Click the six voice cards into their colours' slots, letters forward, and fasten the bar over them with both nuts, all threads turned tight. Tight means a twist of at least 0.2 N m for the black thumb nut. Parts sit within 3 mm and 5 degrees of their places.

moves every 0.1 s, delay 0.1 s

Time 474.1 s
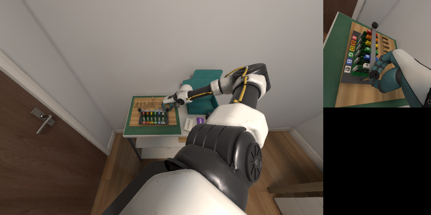C549 R505657380500600500407501537017t515531624i524563625m507563625r490542556l478542551e573556331 E453549

Re499498501
Re499498501
Re499498501
Re499498501
Rt504524491i498488496m499490496r500501500e499498501
R500497499501498500500t502512497i499494498m499495498e507512493
R499497498501493500500t500499500i500501500m500501500r500499500e511526486
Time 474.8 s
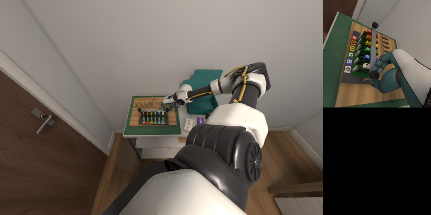C549 R505656380501600500407501536018t515530624i524562625m507562625r490543556l478542551e574558330 E453549

R498497496500489500500t500498500i500502500m500502500r500499500
R498498497500485500500t499496500i500503500m501504500
R499498498500479500500
R499498498500473500500
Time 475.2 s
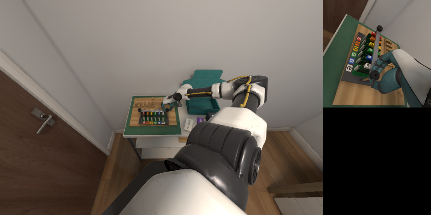C549 R505656379500600500402500519024t515526625i524566625m507566625r490542556l478542551e576570325 E453549

R498498498500470500500
R499499499500467500500m499500500r500499504l501498502
R500499499500463500500t500501500l501498505
R500499499500459499500r500497504l500499504
